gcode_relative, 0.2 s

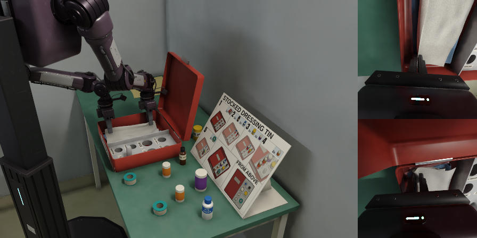R 480 -111 30, -9 -14 -99, -55 -82 17, 9. L 315 2 32, -8 -13 -99, -55 -82 16, 3. Base. Camera -614 -984 868, 72 47 -51, 54 -84 0

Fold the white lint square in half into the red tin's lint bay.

T1 G91 G1 X-0.5 Y-0.8 Z0.1 A0.0 B0.0 C0.0 S20.1
T2 G91 G1 X-0.7 Y-0.4 Z0.4 A0.0 B0.0 C0.0 S14.7
